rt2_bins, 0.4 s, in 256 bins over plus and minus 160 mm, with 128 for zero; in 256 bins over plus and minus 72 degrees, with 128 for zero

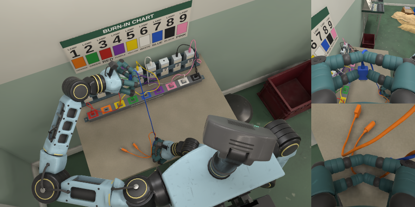R 291 120 812, 37 63 -68, 86 -50 1, 0, tips 19 -5 109, 19 6 108, -19 5 108, -19 -6 108. L 450 110 1277, 14 -90 -42, -99 -16 0, 0, tips 19 5 106, 19 -5 106, -19 -13 107, -19 13 107. Base. Camera -37 220 2125, 39 -14 -91, -37 -93 -1

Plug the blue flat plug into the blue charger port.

0 128 128 128 128 128 128 255 128 128 128 128 128 128 128 128 128 128 128 128 128 129 136 127 128 128 255 128 128 128 128 128 128 128 128 128 128 128 128 128 128 128
